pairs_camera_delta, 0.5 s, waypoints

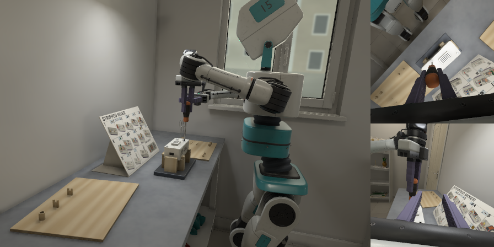R 3 -126 1432, -50 20 -84, -87 -16 47, 55. L 8 -68 1288, -6 98 18, -77 7 -64, 29. Base. Camera 486, 6 -98 -20

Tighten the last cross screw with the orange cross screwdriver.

R: position x=+0 y=+0 z=+0 | L: position x=+0 y=-9 z=+1 rotation rx=+1.7 ry=-29.6 rz=-6.5 grip=-28 | base forward=+0 left=+0 turn_left=+0.0
